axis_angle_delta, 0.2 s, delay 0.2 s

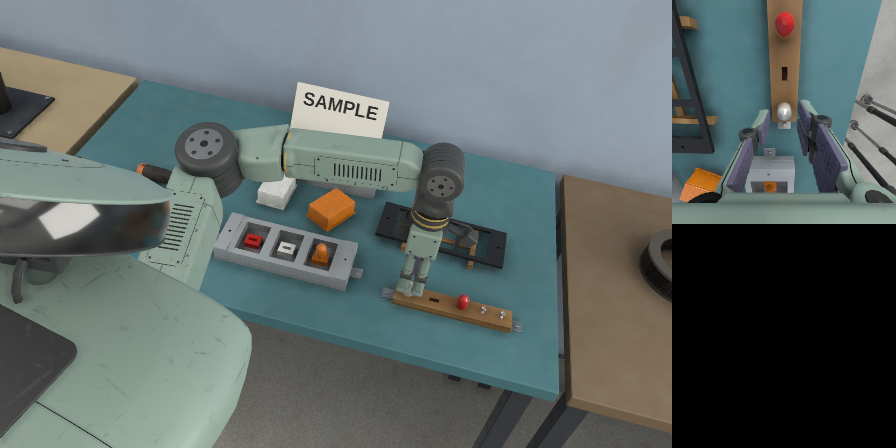R 679 -231 65, 0 0 -100, -98 -20 0, 36. Base. Camera -64 -344 894, 67 25 -70, 43 -90 10

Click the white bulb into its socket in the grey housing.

position: 0.0 0.1 -2.5; rotation: -0.48 -0.44 0.76 0.6
base: 0.0 0.0 0.0
